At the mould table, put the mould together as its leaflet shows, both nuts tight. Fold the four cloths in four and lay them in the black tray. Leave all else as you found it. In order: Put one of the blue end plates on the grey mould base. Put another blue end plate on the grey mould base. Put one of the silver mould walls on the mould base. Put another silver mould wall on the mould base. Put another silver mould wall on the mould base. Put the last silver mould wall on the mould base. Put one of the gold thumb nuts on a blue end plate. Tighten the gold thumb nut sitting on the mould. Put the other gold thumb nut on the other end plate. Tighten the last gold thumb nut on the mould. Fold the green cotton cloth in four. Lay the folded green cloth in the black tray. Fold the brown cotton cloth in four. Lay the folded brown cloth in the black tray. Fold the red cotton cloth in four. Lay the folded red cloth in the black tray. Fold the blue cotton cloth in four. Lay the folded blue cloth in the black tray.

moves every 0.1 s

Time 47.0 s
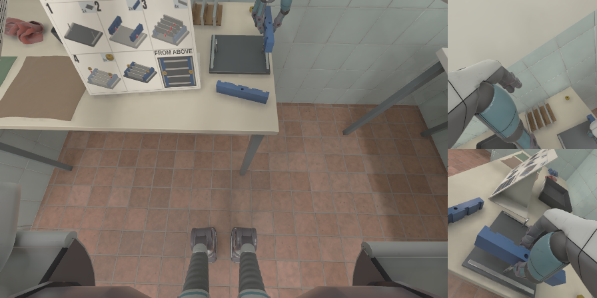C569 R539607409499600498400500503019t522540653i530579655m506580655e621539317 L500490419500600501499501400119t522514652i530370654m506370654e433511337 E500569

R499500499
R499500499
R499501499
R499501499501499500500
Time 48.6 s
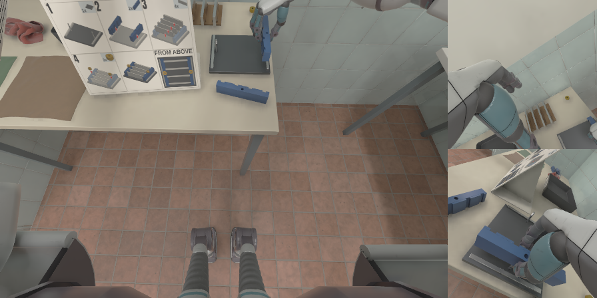C569 R539616409500600499400500503019t522540653i530579655m506580655e620543317 L500490419500600501499501400119t522514652i530370654m506370654e433511337 E500569

hold
hold
R500496499
R500498499
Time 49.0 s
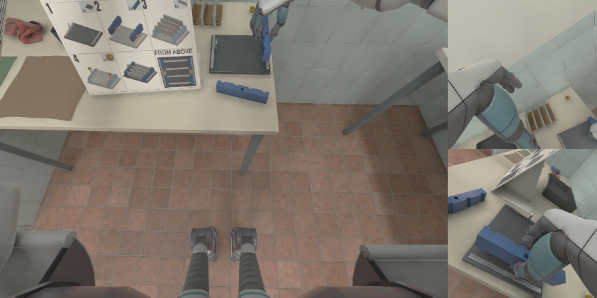C569 R539616409499600499400500503019t522540653i530579655m506580655e620543317 L500490419500600501499501400119t522514652i530370654m506370654e433511337 E500569

R500501499
R499503499
R499504499
R499504499
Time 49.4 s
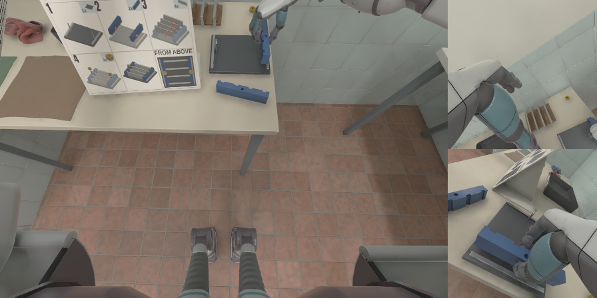C569 R539619409499600499400500503019t522540653i530579655m506580655e620545317 L500490419500600501499501400119t522514652i530370654m506370654e433511337 E500569

R500505499e499501501
R500505499e499501501
R500504499e498502502
R499503499e498503502
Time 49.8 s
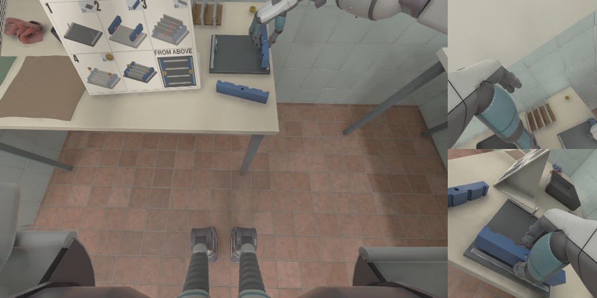C569 R539623409500600499400500503019t522540653i530579655m506580655e619546317 L500490419500600501499501400119t522514652i530370654m506370654e433511337 E500569

R499503499e498502502
R500503499e499503501
R500502500e499502501
R500501499e499501501
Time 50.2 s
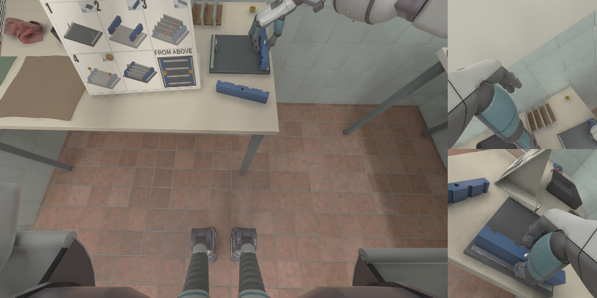C569 R539626409499600499400499503019t522540653i530579655m506580655e619547317 L500490419500600501499501400119t522514652i530370654m506370654e433511337 E500569

R500500499e499501501
R500499499e500500500
Re500500501
hold
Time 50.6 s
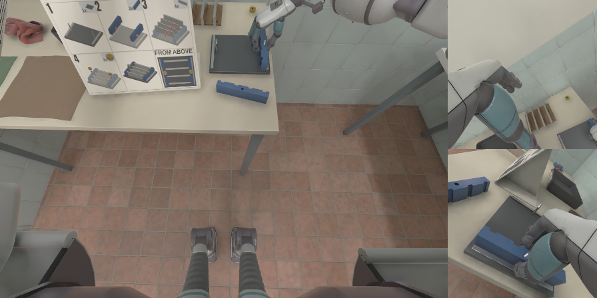C569 R539627409500600499400500503019t521540653i530579655m506580655e618548318 L500490419500600501499501400119t522514652i530370654m506370654e433511337 E500569

R500499499500500500500
Rt503527490i500483495m499490496
hold
R500502500t501514496i500491498m500495498
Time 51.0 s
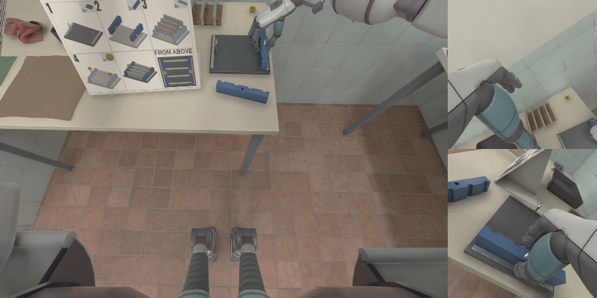C569 R539627409500600499400500503019t521540653i530580655m505580655e618547318 L500490419500600501499501400119t522514652i530370654m506370654e433511337 E500569

R500501500t501500500i500500499m501500500
R500500500t500499500m501501500
R500499500t500499500i500500499
Ri500501500m501501500
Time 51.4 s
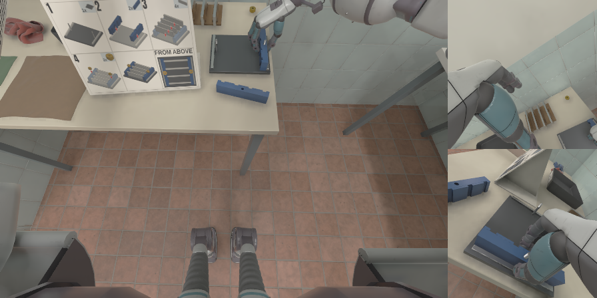C569 R539627409500600499400500503023t521538654i530581654m506582655e618548318 L500490419500600501499501400119t522514652i530370654m506370654e433511337 E500569

Rt500499500
Rt500495499i500505500m500505499
Rt500489499i500508500m500507499
Rt500489499i500509500m500508499
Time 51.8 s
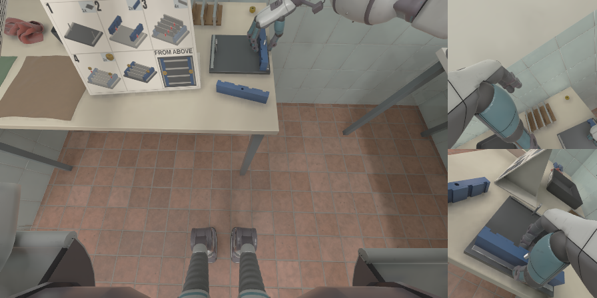C569 R539626409500600499400500503036t521531653i530587654m506587654e618548318 L500490419500600501499501400119t522514652i530370654m506370654e433511337 E500569

Rt500493500i500505500m500504500
Ri500501500
R500499500i500498500
hold
R500495500i500499500
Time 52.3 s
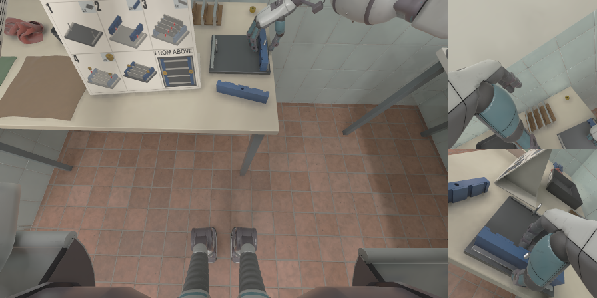C569 R539626409500600499400500503043t521526653i530589654m506590654e619548318 L500490419500600501499501400119t522514652i530370654m506370654e433511337 E500569

R500487500
R500477500
R500469500e504483499
R499467497500498500500e504481499
